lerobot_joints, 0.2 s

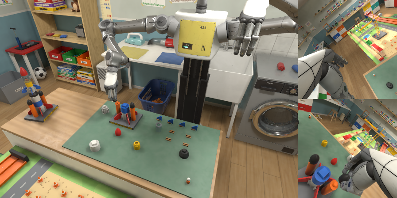R joints 36 82 -57 125 43 -47 53, 579 -356 181, 1 -1 -100, 97 26 1, 20, tips 15 32 134, 26 67 136, 7 68 136, -11 47 60. L joints 94 69 -51 110 83 -96 61, 630 237 596, 0 0 -100, -100 0 0, 104, tips 9 10 133, 25 -112 135, 7 -113 135, -11 -113 131. Torso joints 855. Base. Camera 1328 197 830, -74 -32 -59, -39 92 -1
{"right_j1.pos": 36.4, "right_j2.pos": 82.4, "right_j3.pos": -57.1, "right_j4.pos": 124.8, "right_j5.pos": 42.8, "right_j6.pos": -46.6, "right_j7.pos": 53.4, "right_grip.pos": 19, "right_thumb_x.pos": 15.4, "right_thumb_y.pos": 31.8, "right_thumb_z.pos": 134.4, "right_index_x.pos": 26.2, "right_index_y.pos": 67.2, "right_index_z.pos": 135.7, "right_middle_x.pos": 6.6, "right_middle_y.pos": 68.2, "right_middle_z.pos": 135.6, "right_ring_x.pos": -10.7, "right_ring_y.pos": 47.0, "right_ring_z.pos": 60.2, "left_j1.pos": 94.4, "left_j2.pos": 69.3, "left_j3.pos": -50.7, "left_j4.pos": 110.2, "left_j5.pos": 83.4, "left_j6.pos": -96.5, "left_j7.pos": 61.1, "left_grip.pos": 100, "left_thumb_x.pos": 8.8, "left_thumb_y.pos": 10.0, "left_thumb_z.pos": 133.1, "left_index_x.pos": 24.9, "left_index_y.pos": -112.5, "left_index_z.pos": 134.8, "left_middle_x.pos": 6.5, "left_middle_y.pos": -112.6, "left_middle_z.pos": 135.3, "left_ring_x.pos": -11.3, "left_ring_y.pos": -113.3, "left_ring_z.pos": 131.3, "t1.pos": 855.4, "forward.pos": 0.0, "left.pos": 0.0, "turn_left.pos": 0.0}

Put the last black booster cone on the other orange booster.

{"right_j1.pos": 34.4, "right_j2.pos": 82.6, "right_j3.pos": -57.0, "right_j4.pos": 126.4, "right_j5.pos": 40.9, "right_j6.pos": -46.7, "right_j7.pos": 55.0, "right_grip.pos": 5, "right_thumb_x.pos": 15.5, "right_thumb_y.pos": 44.0, "right_thumb_z.pos": 131.5, "right_index_x.pos": 24.9, "right_index_y.pos": 60.5, "right_index_z.pos": 133.8, "right_middle_x.pos": 6.4, "right_middle_y.pos": 62.0, "right_middle_z.pos": 133.3, "right_ring_x.pos": -10.7, "right_ring_y.pos": 47.0, "right_ring_z.pos": 60.2, "left_j1.pos": 94.3, "left_j2.pos": 69.1, "left_j3.pos": -50.8, "left_j4.pos": 110.0, "left_j5.pos": 83.2, "left_j6.pos": -96.4, "left_j7.pos": 61.0, "left_grip.pos": 100, "left_thumb_x.pos": 8.8, "left_thumb_y.pos": 10.0, "left_thumb_z.pos": 133.1, "left_index_x.pos": 24.9, "left_index_y.pos": -112.5, "left_index_z.pos": 134.8, "left_middle_x.pos": 6.5, "left_middle_y.pos": -112.6, "left_middle_z.pos": 135.3, "left_ring_x.pos": -11.3, "left_ring_y.pos": -113.3, "left_ring_z.pos": 131.3, "t1.pos": 855.4, "forward.pos": 0.1, "left.pos": 0.0, "turn_left.pos": 0.0}
